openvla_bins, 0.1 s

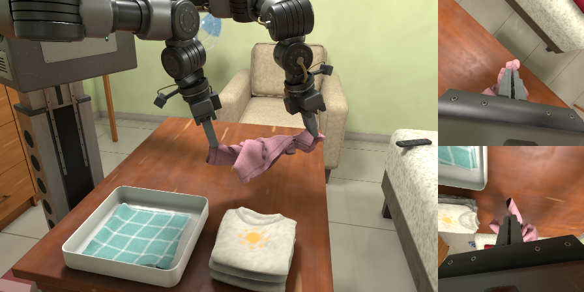R -15 -12 819, 29 84 46, -18 -42 89, 3. L 237 -36 864, 35 80 49, 27 42 -87, 3. Camera 510, 0 -90 -44

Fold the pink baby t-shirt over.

124 124 123 128 120 126 1 127 120 131 128 123 127 2
